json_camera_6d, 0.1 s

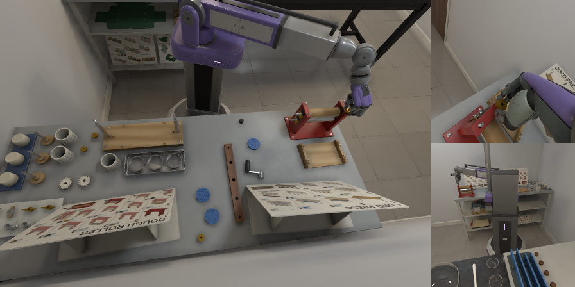R 569 -142 855, -7 42 90, 47 81 -34, 16, tips 13 31 121, 24 61 122, 5 62 122, -8 29 68, -17 31 59. Base. Camera 1705, 7 -43 -90
{"arm": {"position": [0.569, -0.142, 0.855], "rotation": [0.879, -0.403, 0.256, 0.472, 0.812, -0.343], "gripper": 0.016, "thumb": [0.013, 0.031, 0.121], "index": [0.024, 0.061, 0.122], "middle": [0.005, 0.062, 0.122], "ring": [-0.008, 0.029, 0.068], "little": [-0.017, 0.031, 0.059]}, "base": [0.000, 0.000, 0.000]}

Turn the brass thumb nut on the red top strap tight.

{"arm": {"position": [0.570, -0.140, 0.853], "rotation": [0.998, 0.037, 0.057, -0.008, 0.900, -0.435], "gripper": 0.001, "thumb": [0.018, 0.048, 0.115], "index": [0.023, 0.056, 0.120], "middle": [0.006, 0.057, 0.119], "ring": [-0.008, 0.029, 0.064], "little": [-0.016, 0.031, 0.058]}, "base": [0.000, 0.000, 0.000]}
